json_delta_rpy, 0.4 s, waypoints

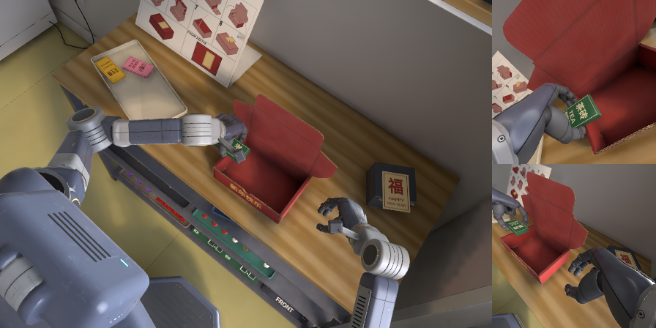R 510 -194 968, -17 39 -90, 93 38 -1, 24, tips 15 27 124, 24 67 125, 7 67 125, -10 40 66, -22 39 60. L 531 124 923, 0 -1 -100, -100 -4 0, 48, tips 15 -16 124, 24 -78 125, 6 -79 125, -10 -43 56, -22 -42 51. Base. Camera 104 -196 1889, 38 23 -89, 65 -76 8

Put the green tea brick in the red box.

{"right": {"position": {"x": -0.1, "y": -1.0, "z": -0.4}, "grip": 0.24, "thumb": {"thumb_x": 0.1, "thumb_y": 0.2, "thumb_z": 0.0}, "index": {"index_x": 0.0, "index_y": -0.3, "index_z": 0.1}, "middle": {"middle_x": 0.0, "middle_y": 0.2, "middle_z": 0.1}, "ring": {"ring_x": 0.0, "ring_y": -0.2, "ring_z": -0.8}, "little": {"little_x": 0.4, "little_y": 0.3, "little_z": -0.7}}, "left": {"position": {"x": 4.2, "y": -106.6, "z": -15.4}, "rotation": {"roll": -0.1, "pitch": -0.1, "yaw": -0.1}, "grip": 0.35, "thumb": {"thumb_x": 0.9, "thumb_y": -12.4, "thumb_z": -1.8}, "index": {"index_x": -1.5, "index_y": 7.5, "index_z": -1.0}, "middle": {"middle_x": -0.2, "middle_y": 5.0, "middle_z": -1.2}, "ring": {"ring_x": -0.1, "ring_y": -0.3, "ring_z": -0.2}, "little": {"little_x": 0.7, "little_y": 0.8, "little_z": 0.7}}, "base": {"forward": 0.0, "left": 0.1, "turn_left": 0.0}}
